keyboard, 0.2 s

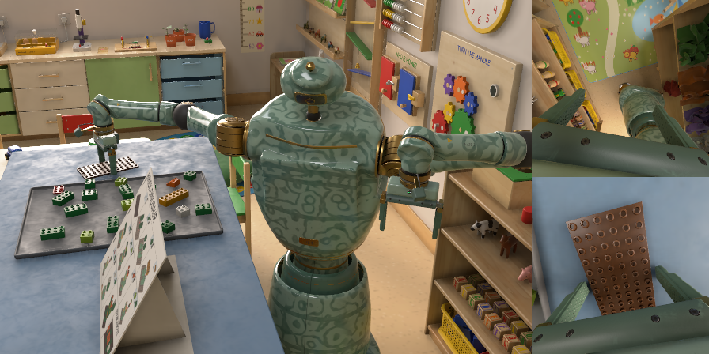R -554 879 1957, -1 100 -2, -53 1 84, 109. L 332 729 1254, 0 100 0, -95 0 33, 110. Base. Camera 893, 0 43 90, 100 0 0

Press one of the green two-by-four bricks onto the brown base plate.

R> r12 s5
